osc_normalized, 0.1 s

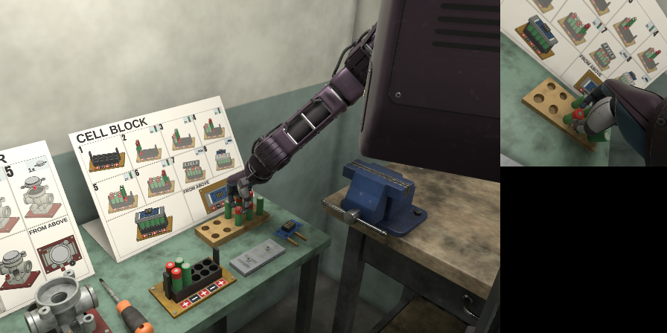R 426 -353 873, 0 0 -100, 91 -41 0, 14, tips 13 21 104, 13 57 106, 5 37 62, -8 34 55, -18 32 50. Camera 79 393 1415, 35 -81 -47, -92 -40 2

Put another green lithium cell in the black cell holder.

[-0.001, -0.001, -0.007, 0.000, 0.000, 0.000, 0.80, 0.000, 0.000, 0.000, 0.000, -0.008, 0.000, 0.000, 0.000, 0.000, 0.000, 0.000, 0.000, 0.000, 0.000, 0.000]
